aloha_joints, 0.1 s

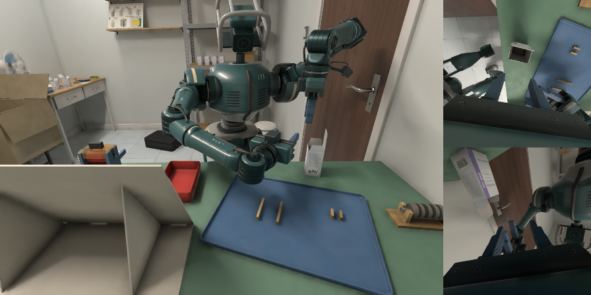R joints 84 20 -94 55 1 95 81, 466 0 156, -64 76 5, -77 -64 0, 52. L joints 135 23 -117 91 -48 84 115, 441 87 198, -2 -2 -100, 86 -51 0, 50. Torso joints 251. Base. Camera 1024 -330 424, -87 21 -44, 24 97 -3
[2.348, 0.395, -2.051, 1.593, -0.842, 1.461, 2.012, 0.45, 1.461, 0.344, -1.647, 0.958, 0.017, 1.657, 1.419, 0.48, 0.251, 0.000, 0.000, 0.000]

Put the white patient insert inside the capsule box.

done
